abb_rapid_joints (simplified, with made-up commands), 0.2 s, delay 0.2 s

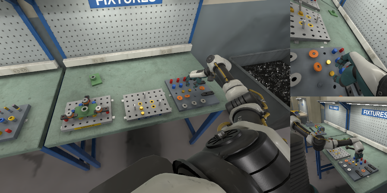R joints 18 59 59 85 -69 -57, 418 -618 936, 0 0 -100, 90 43 0, 26, tips 15 26 124, 24 67 125, 7 67 125, -10 40 66, -21 39 59. Torso joints 437. Base. Head -30 50. Camera 59 -45 1535, 56 -32 -77, -50 -87 0
MoveAbsJ [18.2,59.4,58.9,85.3,-68.7,-57.5], v10, fine, tool0;
g_MoveTo 26.0;
Set_thumb [14.9,26.2,124.2];
Set_index [23.7,67.2,125.4];
Set_middle [6.7,67.3,125.4];
Set_ring [-9.7,40.0,66.1];
Set_little [-21.1,39.1,59.3];
Set_torso [436.6];
Set_base [0.0,0.0,0.0];
Set_head [-29.9,49.9];

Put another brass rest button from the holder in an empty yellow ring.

MoveAbsJ [18.3,59.1,58.4,85.0,-68.5,-58.0], v10, fine, tool0;
g_MoveTo 26.8;
Set_thumb [14.7,26.6,124.4];
Set_index [23.7,67.3,125.4];
Set_middle [6.7,67.4,125.4];
Set_ring [-9.8,40.0,66.0];
Set_little [-21.0,39.1,58.9];
